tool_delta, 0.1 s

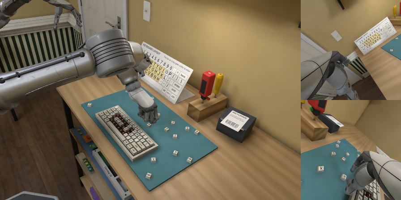R 17 631 734, 3 100 -4, 72 -5 -70, 12, tips 16 31 122, 18 71 124, 7 47 80, -11 44 71. L -397 382 1151, 0 100 0, -80 0 -60, 104, tips 9 10 133, 25 -112 135, 7 -113 135, -11 -113 131. Base. Camera 675, 3 58 81, 100 -5 0

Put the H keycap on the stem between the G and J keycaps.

R507502514500501497499t500500500i500500500m500500500r500500500 L500501499 B500500500
